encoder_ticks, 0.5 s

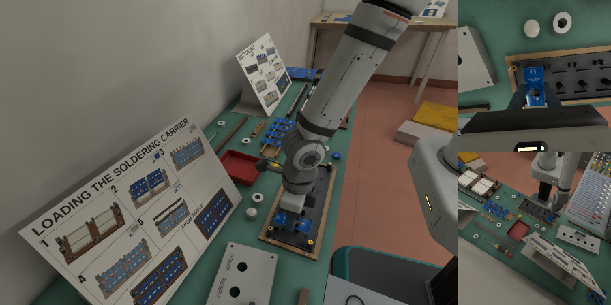R joints -27 38 120 0 22 34, 462 204 848, 0 0 -100, -12 -99 0, 38. Torso joints 539. Base. Camera 451 613 1370, 30 -73 -61, -94 -33 -6
1741,2481,3412,2045,2298,2439,38,539,0,0,2048

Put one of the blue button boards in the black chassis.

1747,2487,3420,2045,2284,2425,31,539,0,0,2048
